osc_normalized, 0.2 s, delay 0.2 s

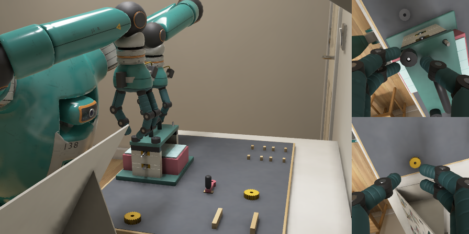R 433 -172 1010, 0 1 -100, 100 -9 0, 24, tips 0 -21 146, 12 20 146, -12 20 147. L 320 131 951, 0 0 -100, 96 -29 0, 25, tips 0 21 146, 12 -20 147, -12 -21 147. Base. Camera 898 -932 1285, -42 87 -27, 90 43 -2

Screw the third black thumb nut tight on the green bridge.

[0.000, 0.000, 0.000, 0.000, 0.000, 0.000, 0.61, 0.000, 0.000, 0.000, 0.000, 0.000, 0.000, 0.000, 0.000, 0.000, -0.005, 0.005, 0.001, 0.000, -0.001, 0.631, 0.61, 0.000, 0.000, 0.000, 0.000, 0.000, 0.000, 0.000, 0.000, 0.000, 0.000, 0.000, 0.000]
